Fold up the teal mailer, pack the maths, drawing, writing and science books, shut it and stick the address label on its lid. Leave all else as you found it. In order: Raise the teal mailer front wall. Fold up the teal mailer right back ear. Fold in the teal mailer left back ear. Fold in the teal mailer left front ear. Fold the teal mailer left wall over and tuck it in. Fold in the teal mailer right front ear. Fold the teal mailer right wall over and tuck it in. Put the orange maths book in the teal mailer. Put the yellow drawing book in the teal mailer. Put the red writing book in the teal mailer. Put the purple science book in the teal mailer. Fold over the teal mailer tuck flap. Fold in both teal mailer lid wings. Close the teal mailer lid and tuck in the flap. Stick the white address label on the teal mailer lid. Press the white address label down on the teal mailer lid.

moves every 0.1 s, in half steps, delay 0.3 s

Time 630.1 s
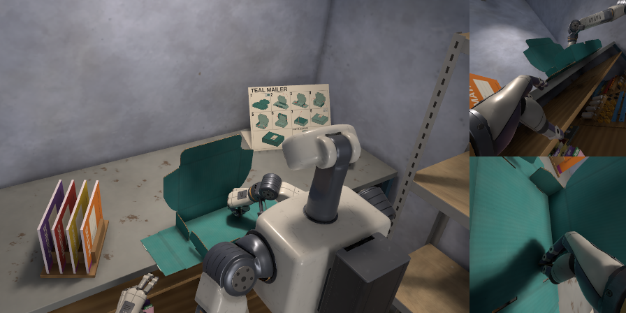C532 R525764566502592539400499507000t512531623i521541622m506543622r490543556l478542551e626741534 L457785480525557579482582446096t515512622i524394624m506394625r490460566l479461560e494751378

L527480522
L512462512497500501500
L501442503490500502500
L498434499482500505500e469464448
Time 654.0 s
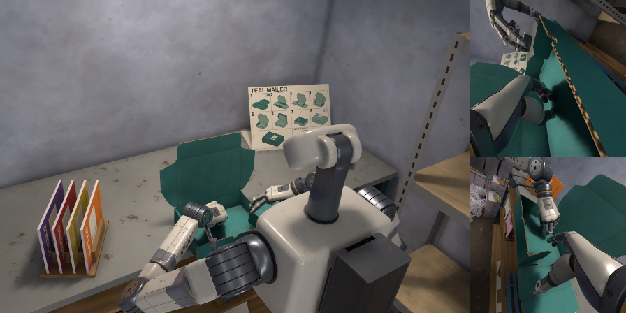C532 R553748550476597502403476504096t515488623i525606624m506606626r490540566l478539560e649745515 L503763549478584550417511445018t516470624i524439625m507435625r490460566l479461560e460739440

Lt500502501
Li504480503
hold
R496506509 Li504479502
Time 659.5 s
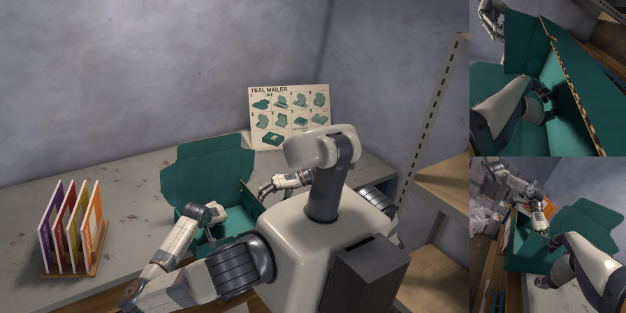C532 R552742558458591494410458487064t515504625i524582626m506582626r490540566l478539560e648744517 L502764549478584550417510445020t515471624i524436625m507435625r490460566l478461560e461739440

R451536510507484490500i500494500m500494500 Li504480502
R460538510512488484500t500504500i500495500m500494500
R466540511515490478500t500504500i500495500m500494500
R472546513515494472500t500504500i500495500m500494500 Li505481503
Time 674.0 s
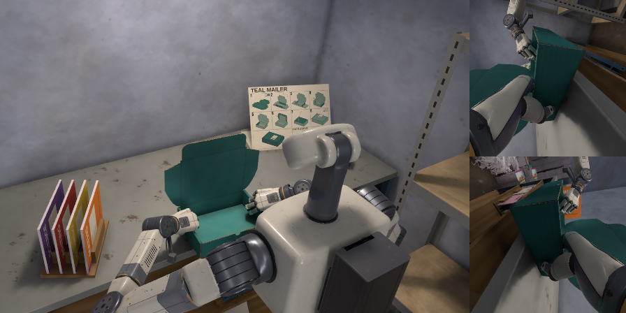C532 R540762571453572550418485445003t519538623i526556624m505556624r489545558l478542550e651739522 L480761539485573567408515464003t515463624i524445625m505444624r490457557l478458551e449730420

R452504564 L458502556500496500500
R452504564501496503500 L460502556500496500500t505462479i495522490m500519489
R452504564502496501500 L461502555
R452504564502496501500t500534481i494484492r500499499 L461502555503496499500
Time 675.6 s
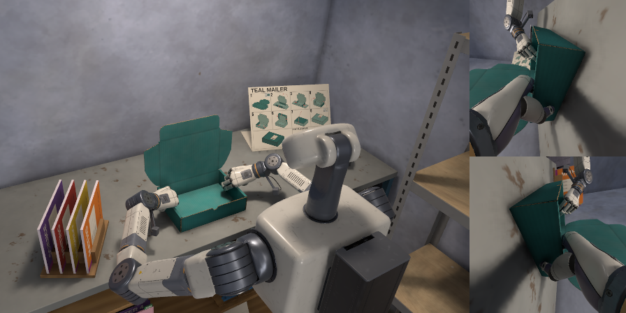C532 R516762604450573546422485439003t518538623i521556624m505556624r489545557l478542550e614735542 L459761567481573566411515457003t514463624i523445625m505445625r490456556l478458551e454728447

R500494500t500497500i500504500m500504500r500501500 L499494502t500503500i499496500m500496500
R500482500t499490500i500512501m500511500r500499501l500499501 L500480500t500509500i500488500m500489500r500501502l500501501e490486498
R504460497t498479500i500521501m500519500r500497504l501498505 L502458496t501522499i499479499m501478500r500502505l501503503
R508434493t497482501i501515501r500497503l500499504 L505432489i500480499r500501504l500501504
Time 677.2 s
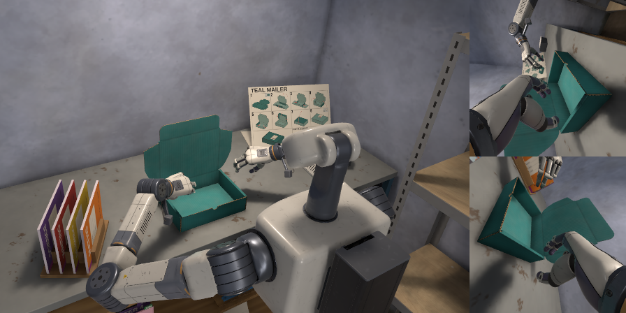C532 R532738603463585539407470478047t515516625i524577625m507578626r490540566l479539559e629730543 L472734552481573566411515457052t515487624i523419625m506420625r490460566l478461560e444720434

R543492507475532502500
R541492506473530501500
R543494507473530501500
R543494507473532501500
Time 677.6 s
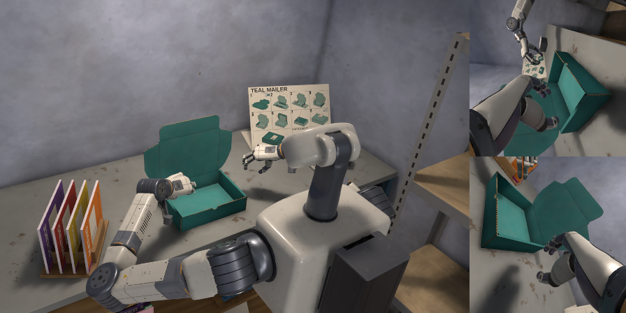C532 R541737604470590531406467504047t515516625i524577625m507578626r490540566l479539559e635729541 L472734552481573566411516457052t515487624i523419625m506420625r490460566l478461560e444720434

R543492507475532502500
R538494504478528501500
R530494503482520500500
R519496502487514499500
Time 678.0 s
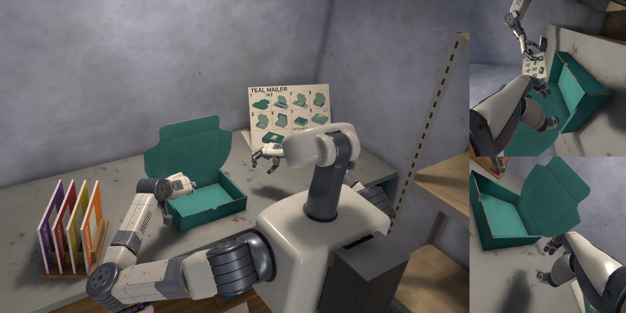C532 R550735605474595520409469529047t515516625i524577625m507578626r490540566l479539559e640728540 L472734552481573566411516457052t515487624i523419625m506420625r490460566l478461560e444720434

R510498502
hold
hold
hold
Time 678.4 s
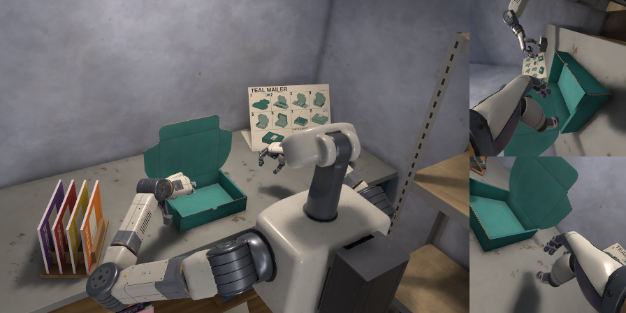C532 R555735605476596512414473544047t515516625i524577625m507578626r490540566l479539559e643727540 L472734552481573566411516457052t515487624i523419625m506420625r490460566l478461560e444720434

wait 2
R499498497
R500496496 L499498497
R502498496
hold
R501500498
hold
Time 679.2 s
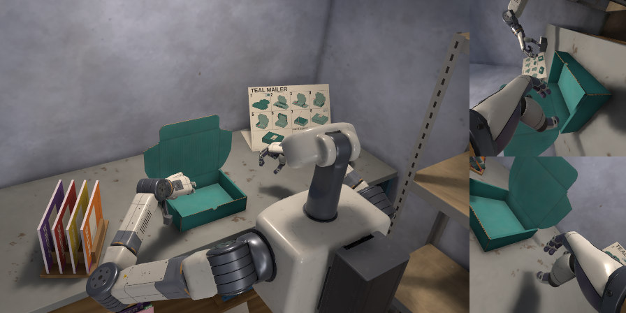C532 R555734605477596512414474544047t515516625i524577625m507578626r490540566l479539559e644727540 L472734552481573566411516457052t515487624i523419625m506420625r490460566l478461560e444720434

hold
R500496500 L500496500
R500486500e498490499 L500488500e497482501
R500474500e498476499 L500474500e497468501
R500460500e499462497 L500460500e498458499
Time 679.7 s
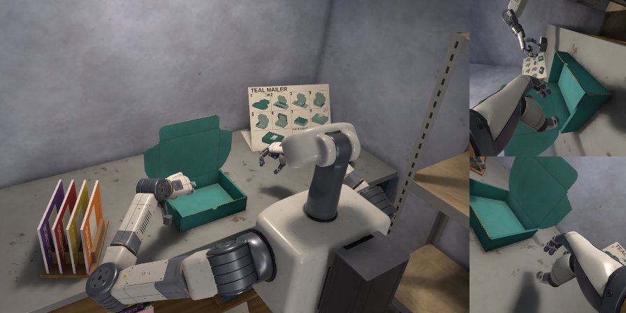C532 R555734604477596512414474544047t515516625i524577625m507578626r490540566l479539559e644727540 L472734551481573566411516457052t515487624i523419625m506420625r490460566l478461560e444720434

R500452500e500454500 L500450500e499454502
R500440500e498448504 L500440500e498448504
R500444500e499450502 L500444500e499448502
R500448500e500450500 L500448500e499450502
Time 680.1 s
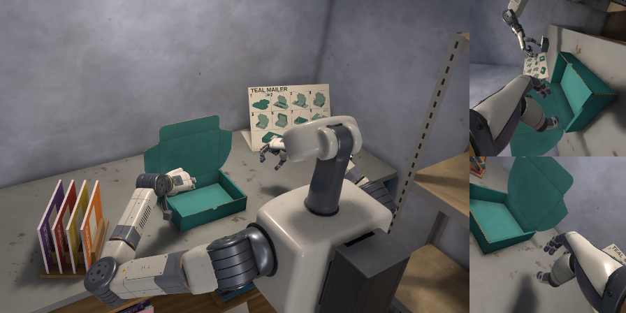C532 R555728604477596512414474544047t515516625i524577625m507578626r490540566l479539559e644723540 L472728552481573566411516457052t515487624i523419625m506420625r490460566l478461560e443715434

R500454500e501452498 L500454500e500452500
R500454500e501452498 L500454500e500452500
R500454500e501452498 L500454500e500452500
R500450500e500452500 L500450500e499450502
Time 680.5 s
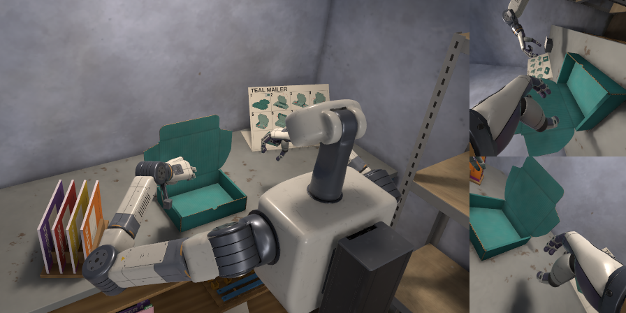C532 R555717604477596512414474544047t515516625i524577625m507578626r490540566l479539559e643713540 L472717552481573566411516457052t515487624i523419625m506420625r490460566l478461560e443705434

R500454500e500454500 L500454500e500454500
R500452500e500454500 L500452500e500454500
R500456500e501454498 L500456500e500454500
R500454500e501454498 L500454500e500454500
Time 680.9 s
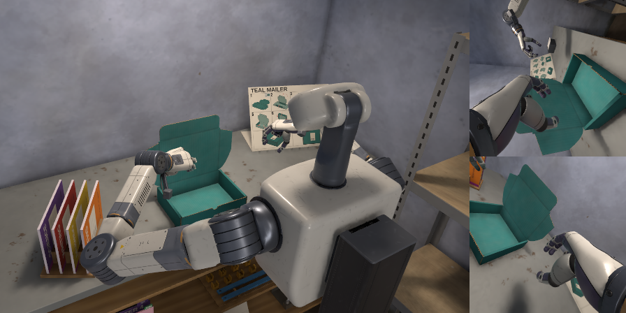C532 R555708604477596512414474544047t515516625i524577625m507578626r490540566l479539559e643703540 L472707552481573566411516457052t515487624i523419625m506420625r490460566l478461560e443695434

R500454500e501454498 L500454500e500452500
R500454500e500452500 L500452500e500452500
R500458500e501454498 L500456500e500454500
R500464500e502458496 L500464500e503458499
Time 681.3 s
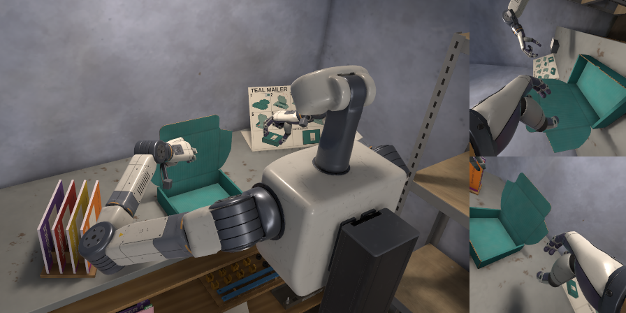C532 R555699604477596512414474544047t515516625i524577625m507578626r490540566l479539559e643694540 L472698552481573566411516457052t515487624i523419625m506420625r490460566l478461560e443686434

R500476500e502470496 L500478500e503470499
Re501486498 L500490500
hold
hold
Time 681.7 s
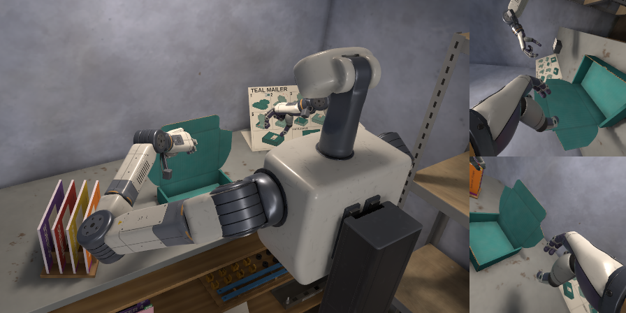C532 R555691604477596512414474544047t515516625i524577625m507578626r490540566l479539559e644685540 L472690552481573566411516457052t515487624i523419625m506420625r490460566l478461560e443677434

hold
R500496500
hold
B504500500
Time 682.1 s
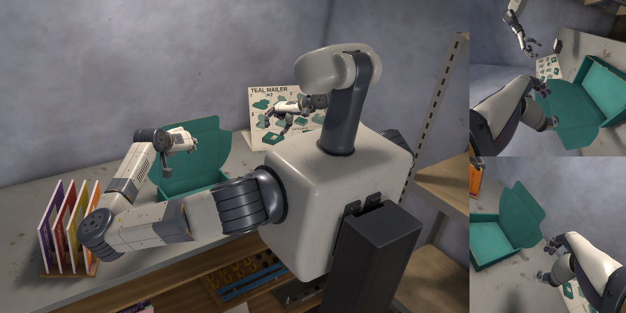C532 R555691604477596512414474544047t515516625i524577625m507578626r490540566l479539559e644683539 L472690552481573566411516457052t515487624i523419625m506420625r490460566l478461560e443676434

B516500500
B529500500
B535500500
B529500500
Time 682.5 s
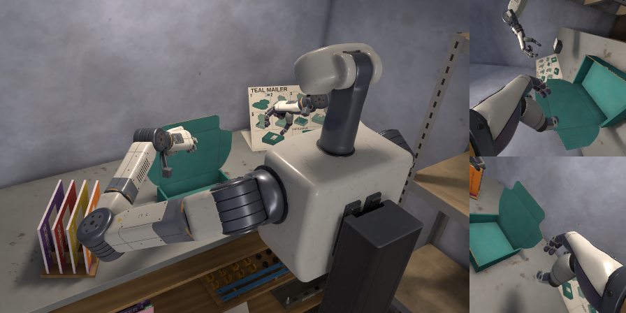C532 R555690605477596512414473544047t515516625i524577625m507578626r490540566l479539559e643683540 L471689552481572566411516457052t515487624i523419625m506420625r490460566l478461560e443676434

B515500500
hold
hold
hold
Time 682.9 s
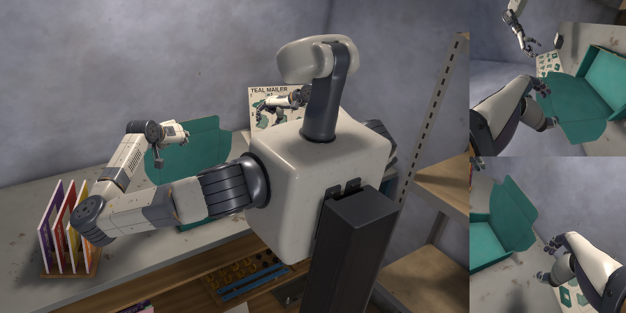C532 R547691617477597512414474545047t515516625i524577625m507578626r490540566l479539559e637683550 L463691565481573566411516457052t515487624i523419625m506420625r490460566l478461560e436675444

L499500502
hold
hold
hold
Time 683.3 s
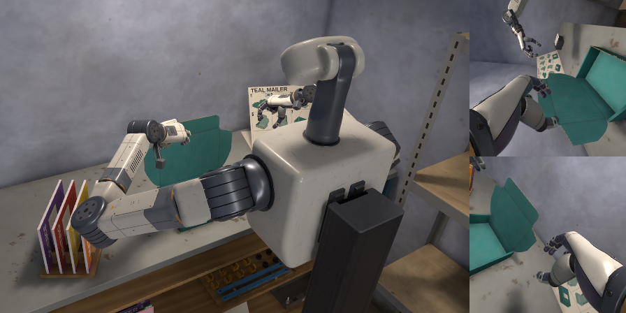C532 R549689614476596513414473544047t515516625i524577625m507578626r490540566l479539559e636683551 L465689561481572566411516457052t515487624i523419625m506420625r490460566l478461560e436675445

hold
hold
hold
L497506496496492494500
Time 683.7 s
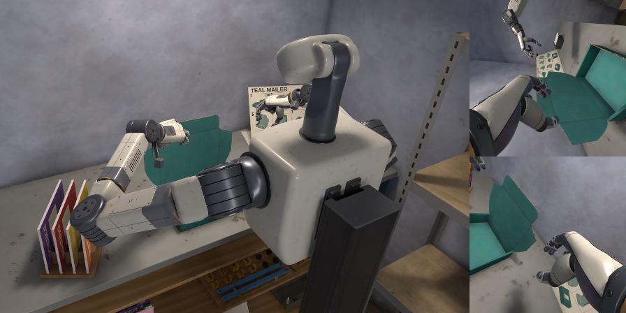C532 R548690616477597512414474544047t515516625i524577625m507578626r490540566l479539559e636683551 L464690563481573566411516457052t515487624i523419625m506420625r490460566l478461560e436675445

L499508488491482487500
L501508478488474479500
L502506472487470476500
L500508471485468475500
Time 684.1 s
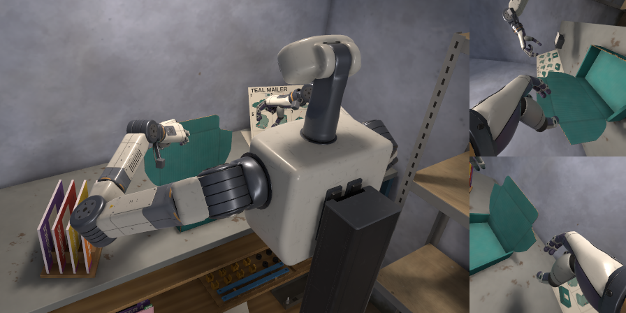C532 R548690616477596512414474544047t515516625i524577625m507578626r490540566l479539559e636683551 L464690562481574564413517454052t515487624i523419625m506420625r490460566l478461560e436676445

L498510475485468475500
L498510477485468475500
L498510475485468475500
L499510473484468477500
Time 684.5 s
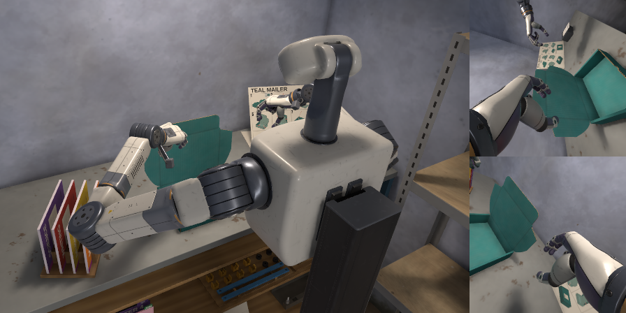C532 R548690615477596512414474544047t515516625i524577625m507578626r490540566l479539559e636683551 L465692557481583553427525436052t515487624i523419625m506420625r490460566l478461560e436677441

L500510471485468475500
L499510473485468475500
L498510475485468475500
L498510475485470475500
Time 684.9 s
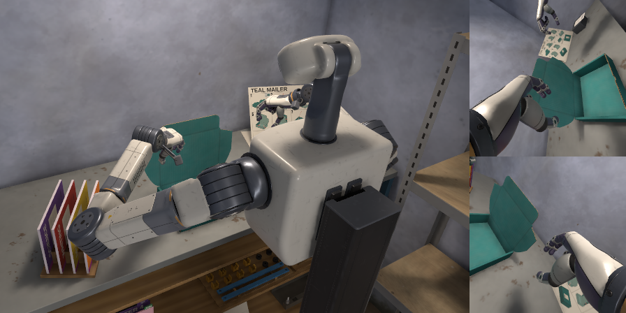C532 R548690615477596512414474544047t515516625i524577625m507578626r490540566l479539559e636683551 L464694551485590540447528420052t515487624i523419625m506420625r490460566l478461560e437679438

L497512474485470475500
L498512472485468475500
L498510472484468477500
L498510472482468476500
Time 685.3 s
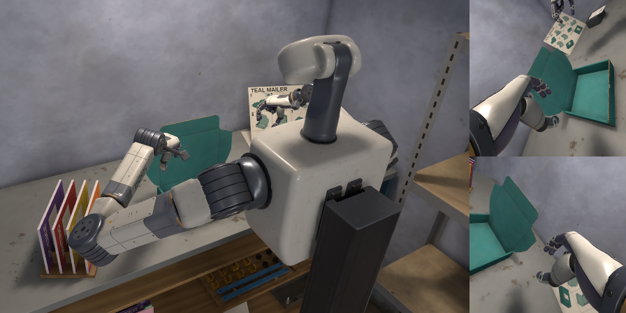C532 R548690615477596512414474544047t515516625i524577625m507578626r490540566l479539559e636683551 L464697546494596529471526408052t515487624i523419625m506420625r490460566l478461560e438681435

L497510474485468475500
L498512475485468475500
L497512474485468475500
L498512472485470475500
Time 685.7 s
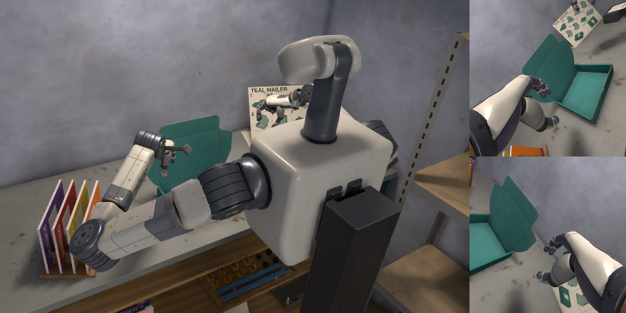C532 R548690615477596512414474544047t515516625i524577625m507578626r490540566l479539559e636683551 L464699540505598518495519402052t515487624i523419625m506420625r490460566l478461560e439683432

L496512471485468475500
L498512472482468476500
L496512471482468476500
L498514472485470475500
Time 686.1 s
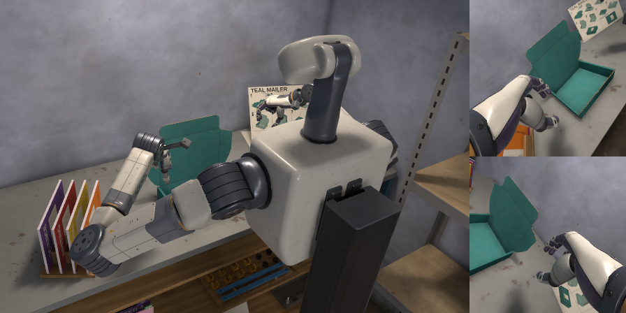C532 R548690615477596512414474544047t515516625i524577625m507578626r490540566l479539559e636683551 L464701534519598511518508402052t515487624i523419625m506420625r490460566l478461560e440684430

L496514471485468475500
L489512473486466478500
L480512473486464482500
L465512475489462490500
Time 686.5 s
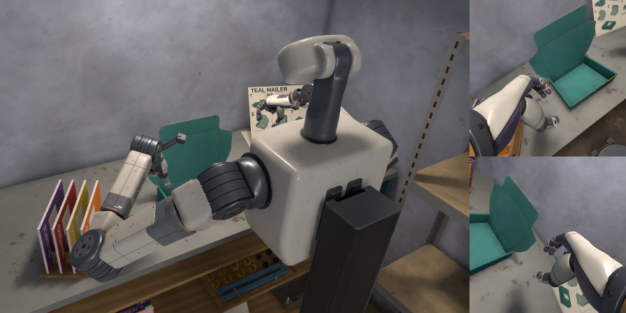C532 R548690615477596512414474544047t515516625i524577625m507578626r490540566l479539559e636683551 L464704529533594507539493408052t515487624i523419625m506420625r490460566l478461560e441685427

L452512480492460498500
L438508482493460506500
L430508485493460510500
L427508486494460513500
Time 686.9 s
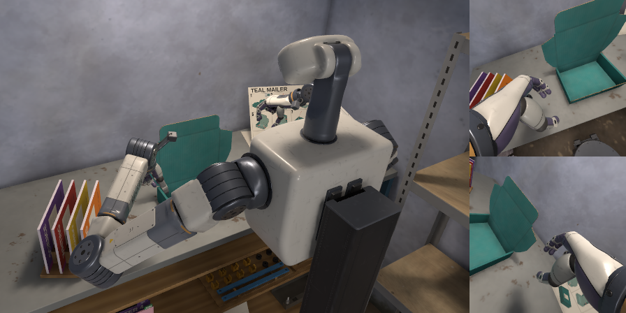C532 R548690615477596512414474544047t515516625i524577625m507578626r490540566l479539559e636683551 L459706524541591509559481422052t515487624i523419625m506420625r490460566l478461560e441686423

L426508488494458513500
L427508486494458513500
L426508488494460513500
L429508487496460514500
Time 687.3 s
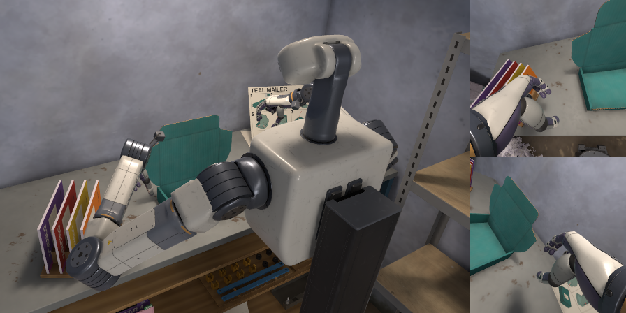C532 R548690615477596512414474544047t515516625i524577625m507578626r490540566l479539559e636683551 L446708521532594515579482442052t515487624i523419625m506420625r490460566l478461560e441685420

L428508488496460514500
L428510488494460513500
L428510488494460513500
L430510489494460513500
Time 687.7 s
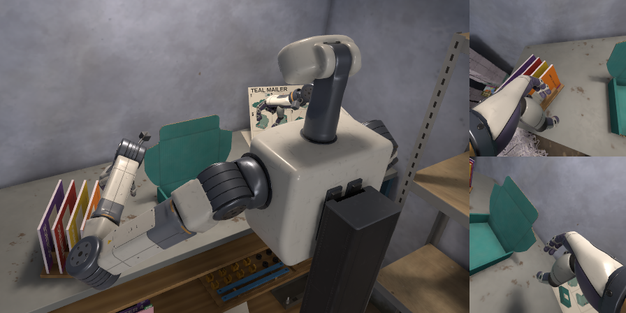C532 R548690615477596512414474544047t515516625i524577625m507578626r490540566l479539559e636683551 L431709518519596519594488467052t515487624i523419625m506420625r490460566l478461560e440685421

L432508490494460513500
L444506492495468511500
L459504494496476509500e497496516
L478502496
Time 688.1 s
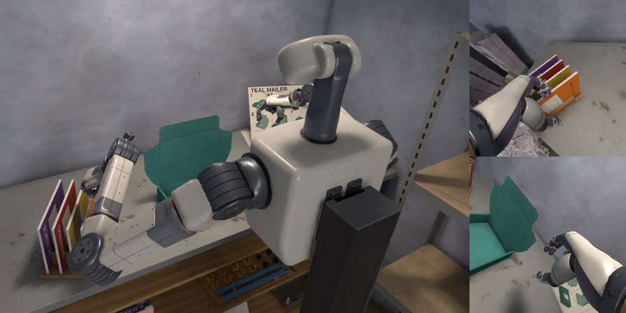C532 R548690615477596512414474544047t515516625i524577625m507578626r490540566l479539559e636683551 L416711516506598519600495494052t515487624i523419625m506420625r490460566l478461560e441685424

L490502498499494502500
hold
hold
hold
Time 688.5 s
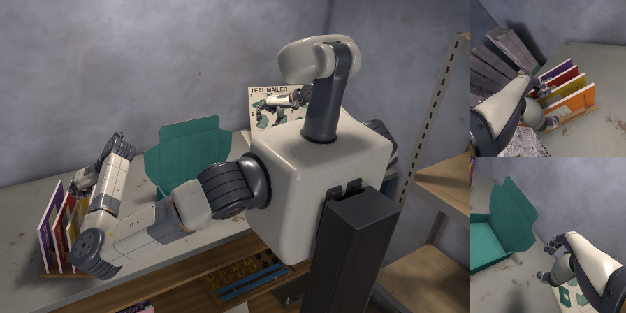C532 R548690615477596512414474544047t515516625i524577625m507578626r490540566l479539559e636683551 L409712515499599517600500508052t515487624i523419625m506420625r490460566l478461560e440685428

L499508497t500495500i500505500m500505500
L497518496500498500500
L497530496t500495500i500505500m500505500
L501536498t500496500i500504500m500505500
L501542498t500497500i500504500m500505500
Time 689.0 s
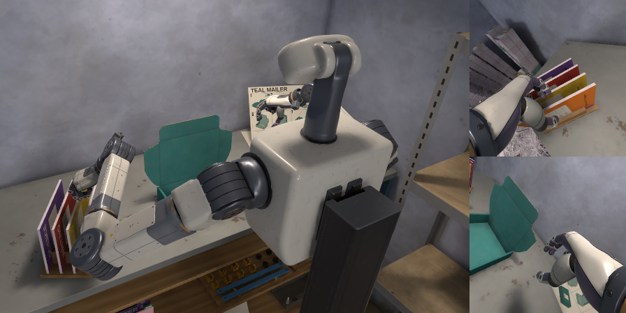C532 R548690615477596512414474544047t515516625i524577625m507578626r490540566l479539559e636683551 L408713515499599517600500508047t515484624i523422625m506422625r490460566l478461560e440685428

L500540500t500497500i500504500m500505500
L500534500t500496500i500504500m501505500
L497526501i500504500m501504500
L496518500t500496500i500504500m500504500
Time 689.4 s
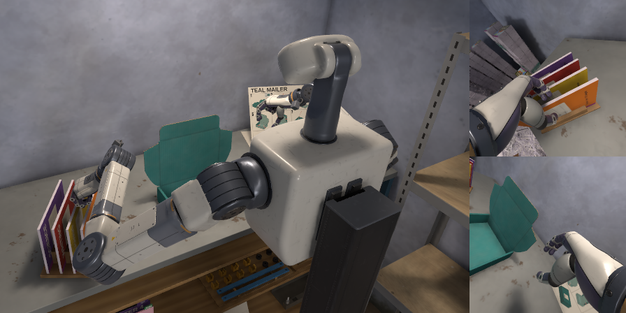C532 R548690615477596512414474544047t515516625i524577625m507578626r490540566l479539559e636683551 L408720514499598517600500509036t515480624i523427625m506429625r490460566l478461560e442687426

L494512499500500500500t500496500i500504500m500504500
L494510499t499496500i500504500m500503501
L492506498t499496500i500504500m500503501
Lt500496500i500504500m500503501
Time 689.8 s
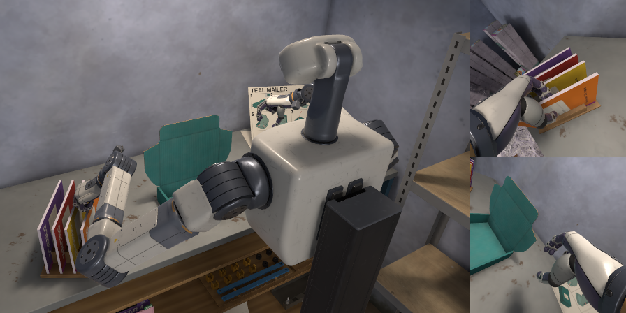C532 R549690615477596512414474544047t515516625i524577625m507578626r490540566l479539559e636683551 L408724515498599517600500509026t516475624i523432625m506437624r490460566l478461560e443689426

L494504499t500496500i500504500m500499500
L494504499t500496500i500504500
Lt500495500i500504500
Lt500495500i500504500m500497501
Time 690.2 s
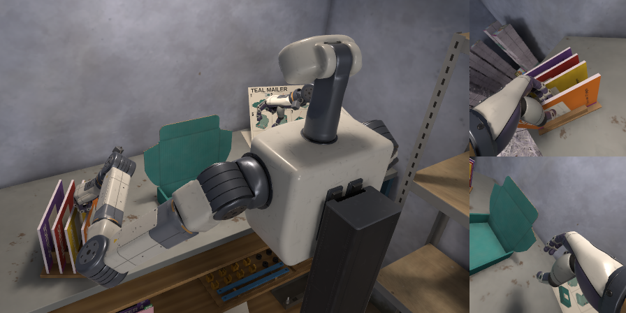C532 R548690615477596512414474544047t515516625i524577625m507578626r490540566l479539559e636683551 L407724514498599517600501509016t515471624i523437625m506442625r490460566l478461560e443689426

Lt500495500i500505500
Lt500495500i500505500
Lt500497500i500505500
Lt501492497i499504498m500502499
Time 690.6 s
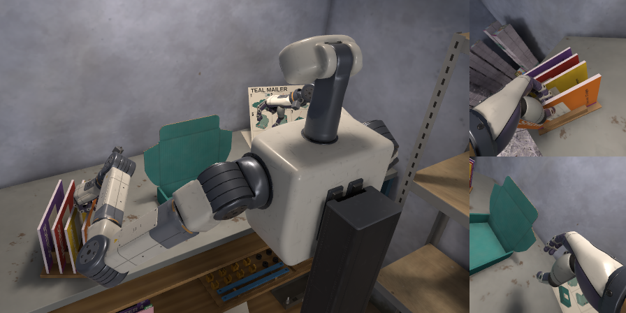C532 R549690615477596512414474544047t515516625i524577625m507578626r490540566l479539559e636683551 L407724514498598517600501509007t515465624i523442625m506443624r490460566l478461560e443689426

Lt503476490i497511495m499510496r500500498l501500498
Lt505463480i496518491m499516492r500500497
L496490500t506461477i496520490m499517490l501500497
L496468500t506461477i495521490m498518490r500500497
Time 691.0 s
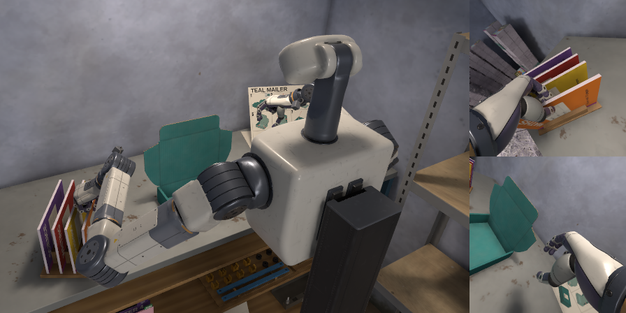C532 R549690615477596512414474544047t515516625i524577625m507578626r490540566l479539559e636683551 L407724514498598517600501509004t515463624i524445626m506444624r490460566l478461560e443689426

L497438501r500500497l501500498e482478505
L500416500r500500497l501500498e478472509
L511408494500502500500r500500497l500500498e478472505
L528412487502506501500e484476497
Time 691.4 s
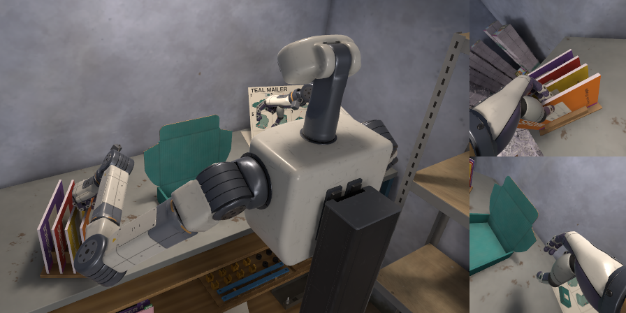C532 R548690615477596512414474544047t515516625i524577625m507578626r490540566l479539559e636683551 L406721514498599517600500509001t515461624i524445625m505445624r490460562l479461556e443688426

L556432475501510503500i495521489m499518489r500499497l500500498e491486478
L581460465501516503500e498494462
L602484471502520505500e506504463
L610492492504526506500r499499499l500499499
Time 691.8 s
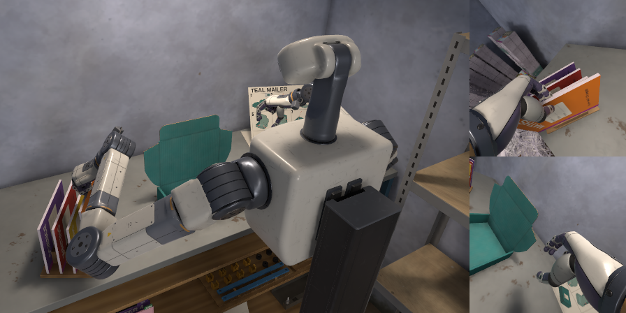C532 R548690616477596512414474544047t515516625i524577625m507578626r490540566l479539559e636683551 L410705513498598518600501507001t515461624i524445625m506445624r490460559l479461554e439683427

L611496517503530508500
L611498537503532508500
L607498546503534508500r500499499l500499499
L606498547506534507500e516524545
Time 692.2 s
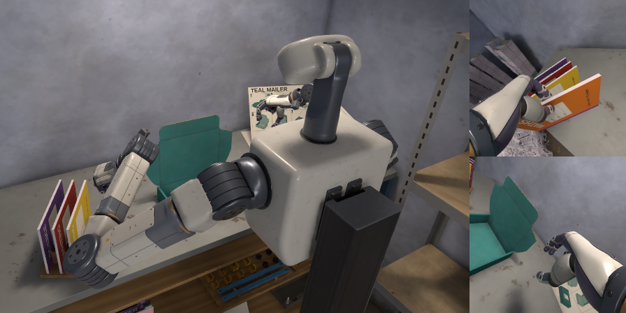C532 R548690615477596512414474544047t515516625i524577625m507578626r490540566l479539559e636683551 L429701509497598520600505493001t515461624i524445625m507445624r490459557l479460552e440683421

L603498548506534507500e516522550
L601500554505534509500e521522559
L591502569505532509500e523520568
L578506583505532509500e524514571
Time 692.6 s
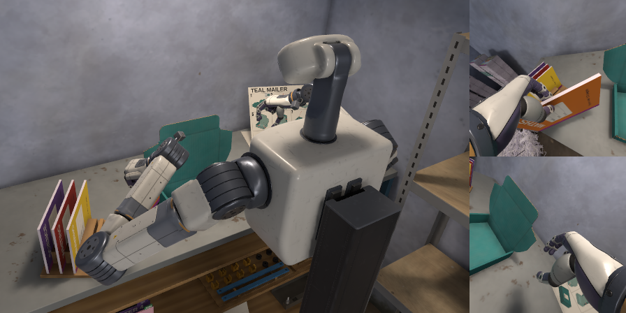C532 R548690616477597512414474544047t515516625i524577625m507578626r490540566l479539559e636683551 L450701517496597523595511471001t515461624i524445625m507445624r490458556l478459551e443688428

L562508593506530507500e522508570
L553508600504530506500
L546510604504530506500
L544510604506530507500
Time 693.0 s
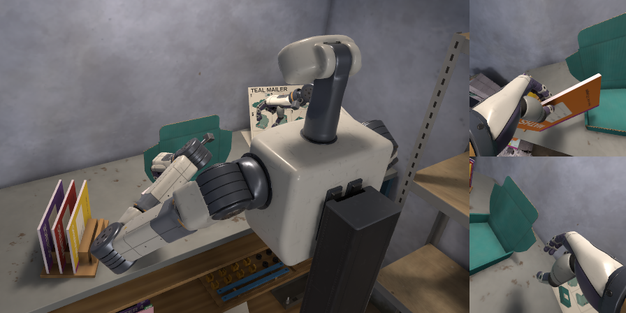C532 R548690615477596512414474544047t515516625i524577625m507578626r490540566l479539559e636683551 L467701532495596527585518451001t515461624i524445625m507445624r490458556l478459551e447692441

L544510604506528507500e523492564
L544508604506528507500e522488566
L543510606506528507500e524486567
L542510604506528507500e528486562
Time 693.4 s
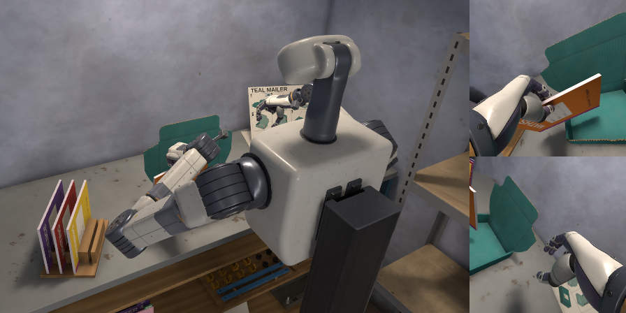C532 R548690615477597512414474544047t515516625i524577625m507578626r490540566l479539559e636683551 L476704552496595530573523436001t515461624i524445625m507445624r490458556l478459551e452693454

L540508594506526507500e528484557
L535506581505522504500e525484549
L523506555503514504500
L510502527
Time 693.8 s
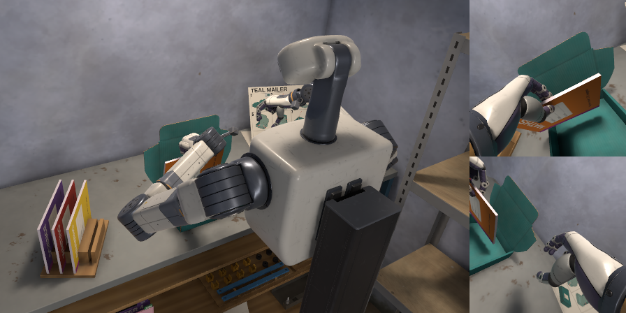C532 R548690616477596512414474544047t515516625i524577625m507578626r490540566l479539559e636683551 L485706572497594533558528424001t515461624i524445625m507445624r490458556l478459551e457690467

hold
L499498497503500499500
hold
L498498499
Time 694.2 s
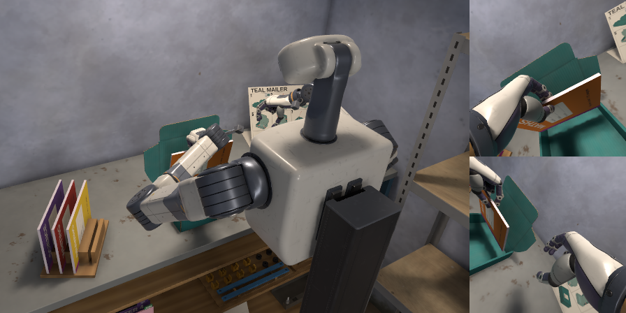C532 R548690616477596512414474544047t515516625i524577625m507578626r490540566l479539559e636683551 L490707582498594534551530420001t515461624i524445625m507445624r490458556l478459551e461688475

L497500501
L491506505
L487516509504500502500
L480528519505498503500
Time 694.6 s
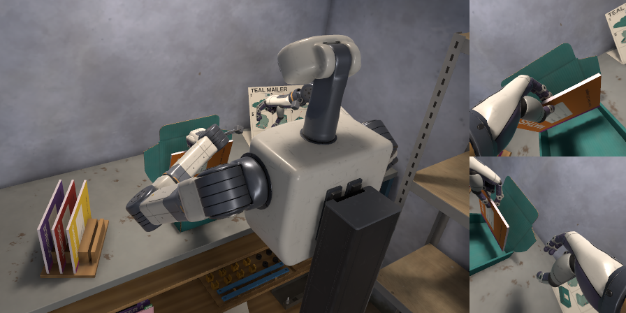C532 R548690615477596512414474544047t515516625i524577625m507578626r490540566l479539559e636683551 L490707582498594535551531420001t515461624i524445625m507445624r490458556l478459551e461688475

L478540527507496503500t506462478m497519488r500499500l500499500
L478546534507496503500
L481548531507496503500
L484546525507498503500
